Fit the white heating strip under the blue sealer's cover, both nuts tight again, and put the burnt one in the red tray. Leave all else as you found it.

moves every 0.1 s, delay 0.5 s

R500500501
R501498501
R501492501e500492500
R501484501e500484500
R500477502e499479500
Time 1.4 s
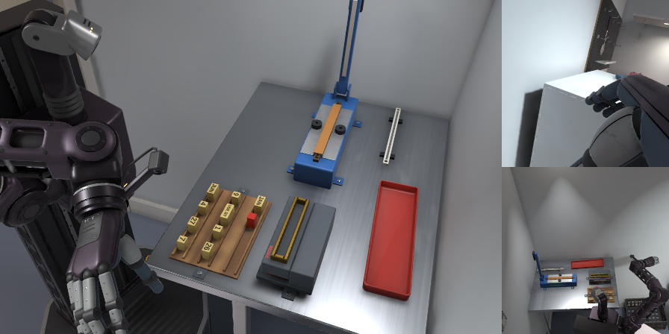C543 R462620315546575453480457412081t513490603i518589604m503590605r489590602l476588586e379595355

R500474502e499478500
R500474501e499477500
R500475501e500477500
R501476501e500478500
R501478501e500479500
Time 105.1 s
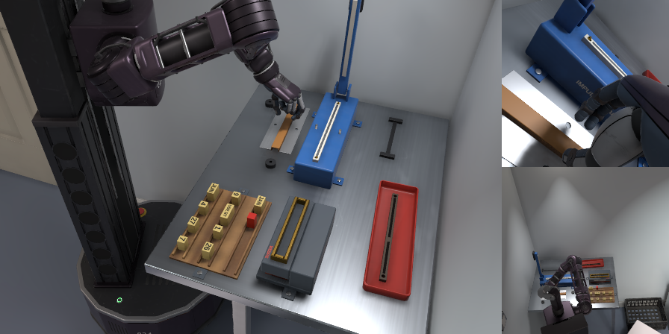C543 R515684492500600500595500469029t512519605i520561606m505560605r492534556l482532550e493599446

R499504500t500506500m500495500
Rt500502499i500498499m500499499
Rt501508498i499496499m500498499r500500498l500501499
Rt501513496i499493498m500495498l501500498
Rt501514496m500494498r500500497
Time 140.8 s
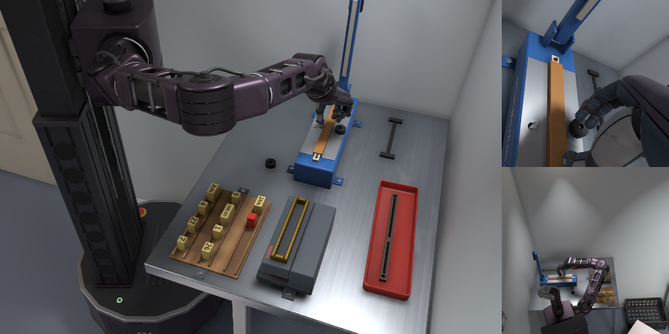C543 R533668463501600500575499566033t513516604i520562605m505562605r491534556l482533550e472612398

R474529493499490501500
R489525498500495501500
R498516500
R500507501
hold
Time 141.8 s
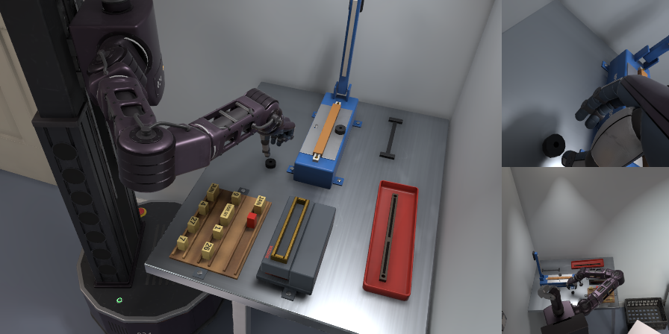C543 R505679454500600500546500589033t513516604i520562605m505562605r491534556l482533550e453624383

R499513501
R499514501e502502501
R499513501e502501501
R500510501t500505500i500495500m500495500e502501501
R500506501t500509500
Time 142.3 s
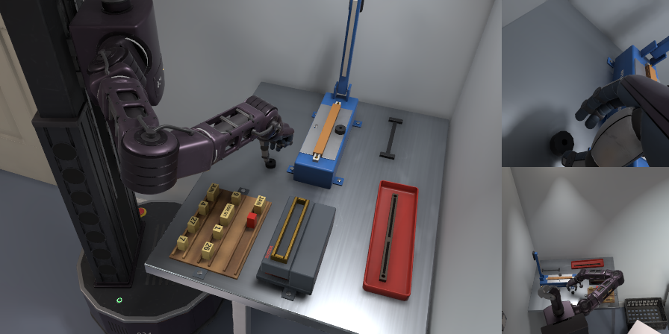C543 R504684454500600500546500589033t513516604i520562605m505562605r491534556l482533550e453625384

R500504501t500504500i500495500
Rt500503500i500495500m500495500
Ri500498500m500499500
Rt501509498i499496499m500497499r500500498l501500499
Rt502517495i499494498m500494497l501500498
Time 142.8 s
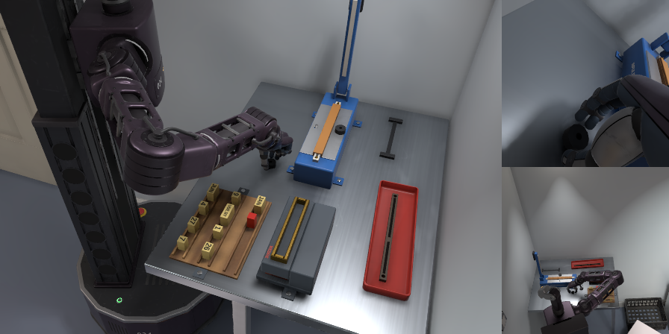C543 R504691454500600500546500589025t513520604i520558605m505558605r491534556l482533550e455626384

Rt502518494i499492497m500493497r500500497
Rt501518494i499490497m500491497l501500498
R499498501t501517495r500500498l501500498
R499495501r500500498
R500491501r500500498l500500498
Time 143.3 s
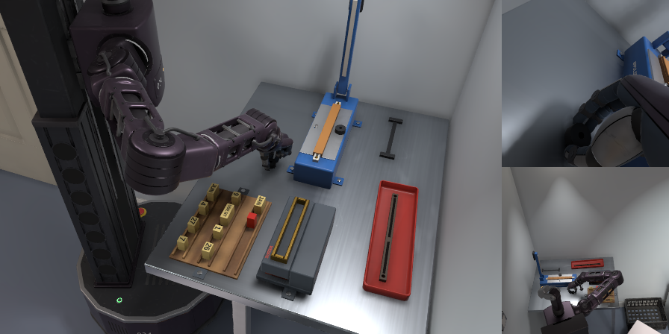C543 R504691454500600500546500589020t513523604i520555605m505556605r491534555l482533550e455627384

R500487501
R500484501r500500498l500500498
R500474501
R500461501r500501498l500501498
R506456505500497500500
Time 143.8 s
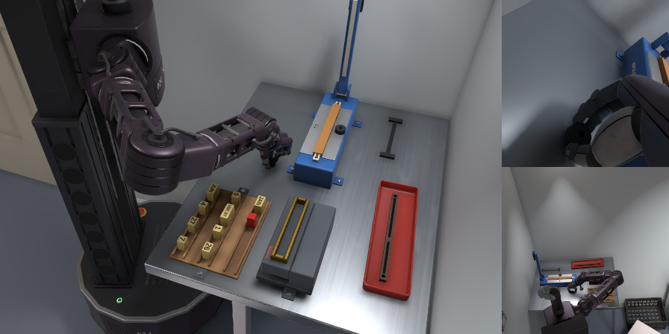C543 R504689454500600500546500589018t513524604i521555605m505555605r492533551l483533546e455626384

R518459513500491500500
R531472521499485500500e537479521
R541487526499481500500r500501499l500501499e548484530
R545497529500480500500e550493535
R545501529500479500500
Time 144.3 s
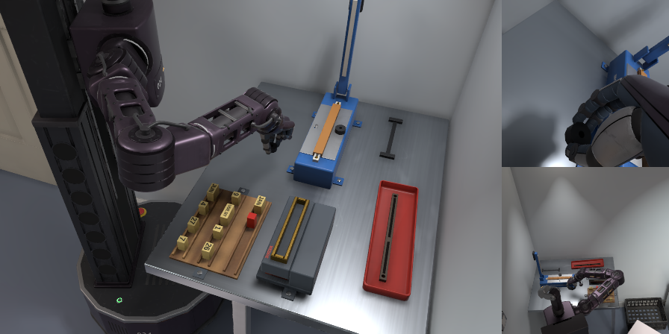C543 R505674455500600500545500589018t513524604i521555605m505555605r492534549l482534544e453622384

R537502525500483500500
R524504517501488499500t502517494r500501499
R512503509501494499500
R504502503500498499500
hold
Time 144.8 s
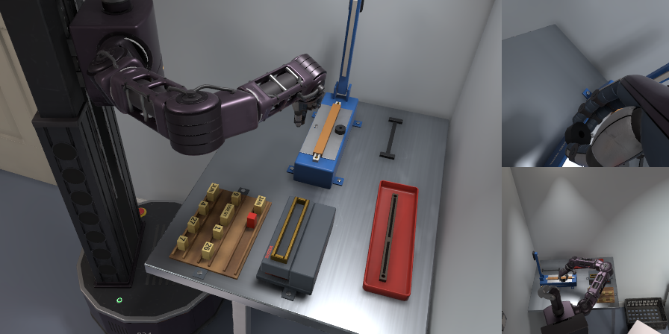C543 R523666466499600500518500598018t513524604i521555605m505555605r492535548l482535543e471616396

R499500501
hold
R499500501
R499504501
R499509501
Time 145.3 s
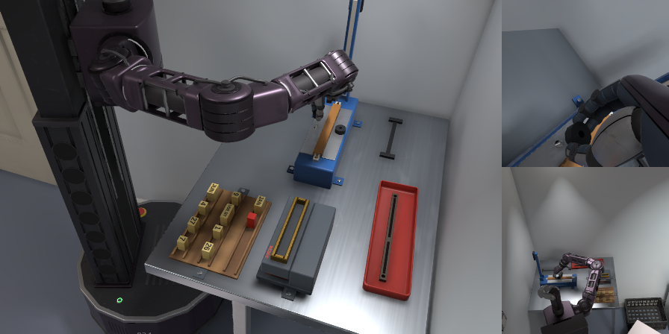C543 R532668472500600500502500600018t513524604i521555605m505555605r492536547l482535543e483619407

R499511500
R499509500
R499506501
R499505501
R499504501
R499504501
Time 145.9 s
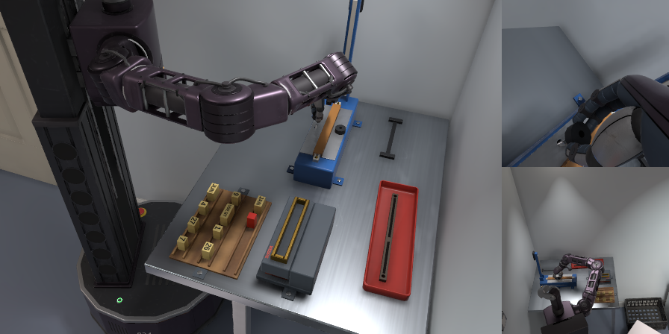C543 R532670472500600500503500600018t513524604i521555605m505555605r492536547l482535543e484621407

R499503501
R499502501
hold
hold
R499500501500504500500t501509498i499495499m500496499
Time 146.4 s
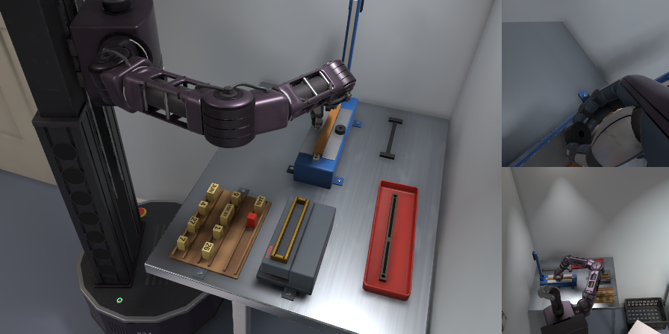C543 R532674472500600500503500600018t513524604i521555605m505555605r492536547l482535543e484622407

R499500501500507500500t500501500i500500501m500499500
R499500501500506500500t500498500i500502500m500502500e498496498
R499499501500502500500t500496500i500504500m500504500
R500495501500496500500t500494500i500507499m500506500r500500501l500500501
R501492501499493500500t500495500i499506500r500497503l500498504
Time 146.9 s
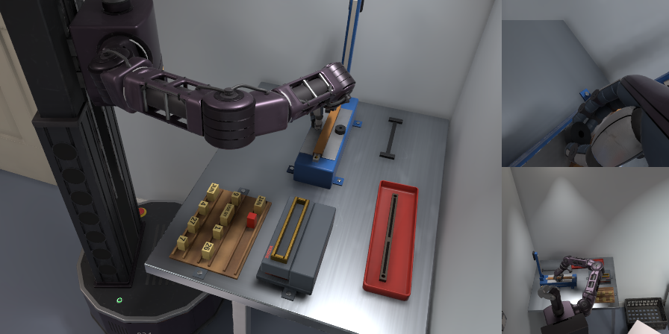C543 R532675472500600500503500600018t513524604i521555605m505555605r492536547l482535543e484622407

R507494503499495500500i499503500r500498505l500499503
R510499503500498500500r500499503l501499505
R502504502r500500502
R490507502r500500502l501499503
R485506507
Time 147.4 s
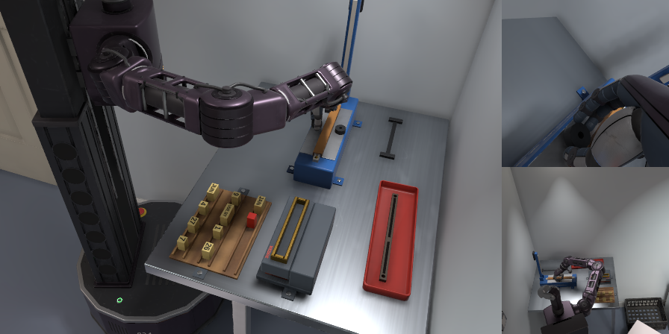C543 R532673472500600500506500600029t513519604i521560605m505560605r492536547l482535543e484621407

R485504513r500500502l500500501e499495500
R491501518r500500502l500500501
R496499521t501503500
R505499521t500508500r500500502
R513499518t498511500
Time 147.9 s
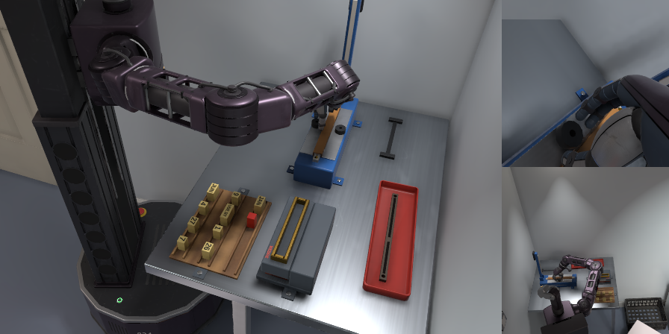C543 R532675473500600500502500600033t512516604i520562605m505562605r492534552l482533549e484622407

R518499505t494511499
R518499492t490509499
R513496482t490503499
R506494478t493498500
R494497481t496495501
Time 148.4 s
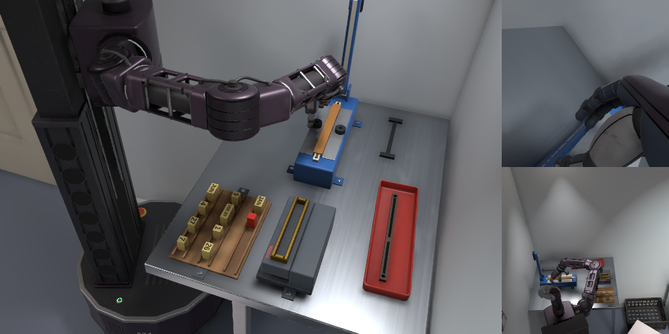C543 R530675481499600500503500600039t521510605i520562605m505562605r492534555l482533550e488621413

R483503488t501495501e488498484
R481505500t503495501
R484504510t505495501
R490502518t506498500
R496500522t505502500
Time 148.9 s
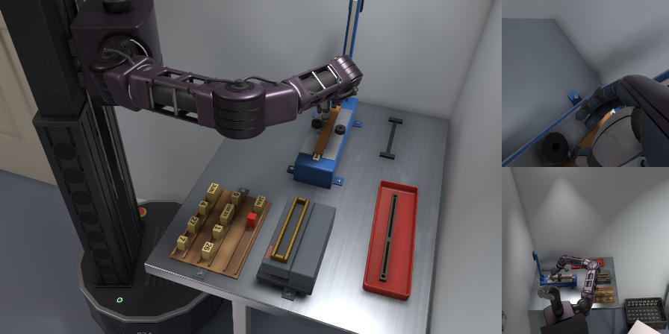C543 R536674475500600500503500600027t509522604i520562605m505562605r492534556l482533550e486622410

R505499521t503506499
R513499518t499510499
R517499505t495511499
R518498493t492510500
R514495482t490503500
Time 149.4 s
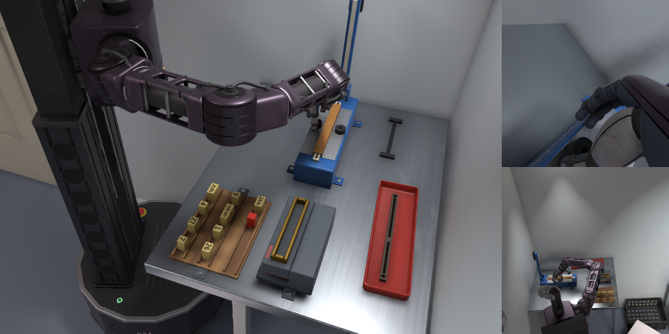C543 R529675477500600500503500600041t514509605i520562605m505562605r492534556l482533550e485621409

R507494478t491497501e495498493
R494498480t493492501
R482504487t496492501
R480505500t501495500
R485504510t504495501
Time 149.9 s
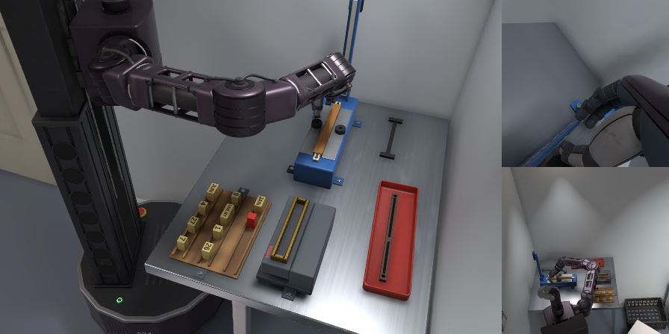C543 R535675480500600500503500600024t517525603i520562605m505562605r492534556l482533550e488623413

R491502518t506497501
R496500522t505501500
R505499522t504507500
R513499518t501512500
R518499506t495514499e508499512
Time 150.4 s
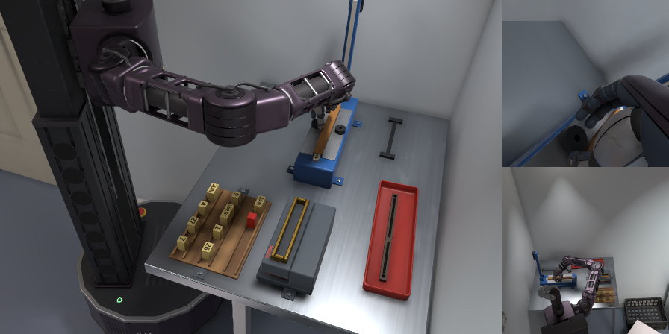C543 R531675474500600500503500600034t508516604i520562605m505562605r492534556l482533550e484622407

R518498493t490512499e503501504
R514495482t488505499e498500497
R507494478t490498500e495501492
R494499480t494494501
R483504487t497494501
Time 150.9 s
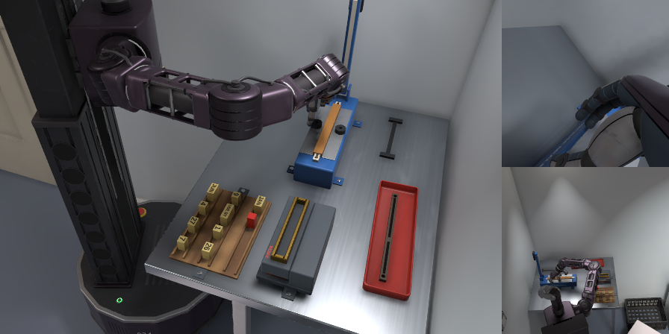C543 R531675482499600500503500600037t524512605i520562605m505562605r492534556l482533550e488622413

R481505499t501495501
R484504510t505494501
R490503518t508496501
R496500522t507501500
R505499522t505506500
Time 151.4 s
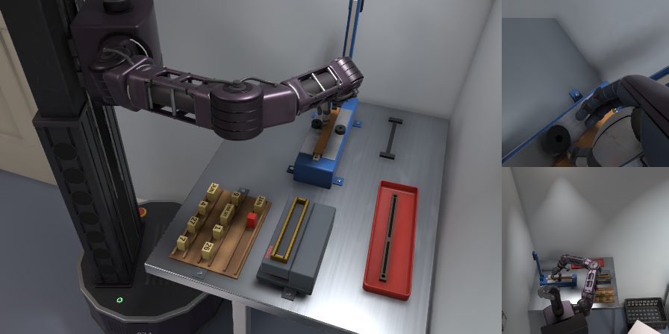C543 R535674474500600500503500600028t508522603i520562605m505562605r492534556l482533550e485622408

R513499518t501511500
R517499506t496513500e508499512
R518498494t490512499
R516496490t488505499
R512494492t489498500
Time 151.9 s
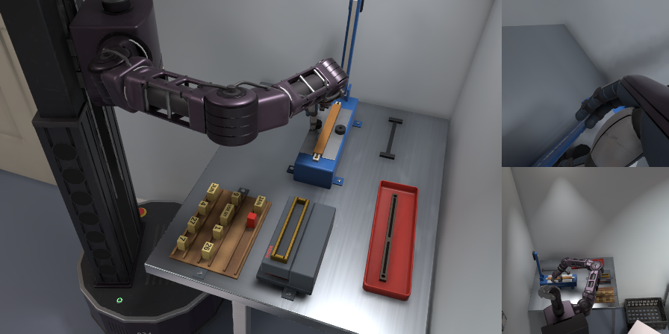C543 R529675479499600500503500600043t516507605i520562605m505562605r492534556l482533550e486622410

R505495497t493496500
R501496501t498495501
Rt502495501
hold
hold
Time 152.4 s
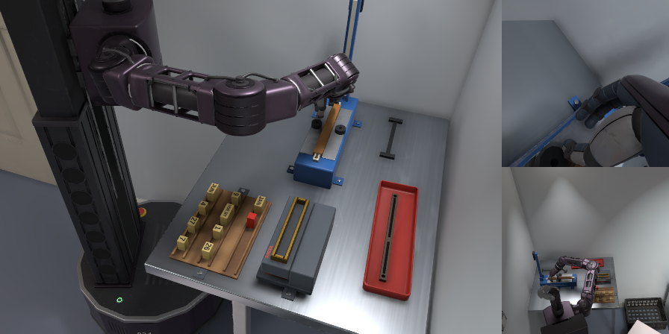C543 R536674480500600500503500600025t516524603i520562605m505562605r492534556l482533550e489622414

R497499491
R494499482
R488502483
R482507491
R482507503
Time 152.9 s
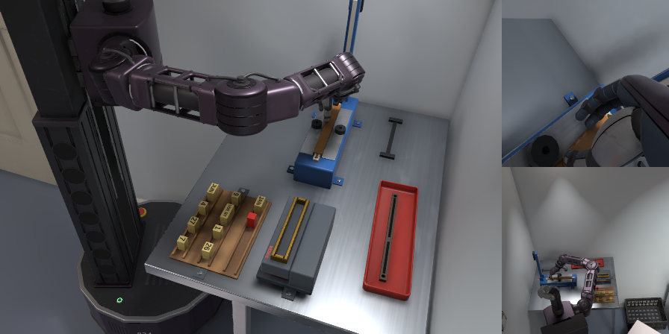C543 R538673479500600500502500600032t512518604i520562605m505562605r492534556l482533550e489622414

R485505512
R491501518
R496500521e507495510
R505500521t501508499
R513500518t498511499
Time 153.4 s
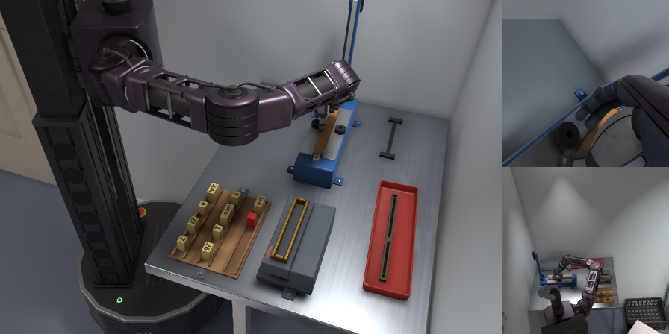C543 R532674473500600500503500600032t511517604i520562605m505562605r492534556l482533550e484623407

R518499506t494513499
R518498493t491511499
R514495482t489504499
R506493478t492498500
R493497480t495495501
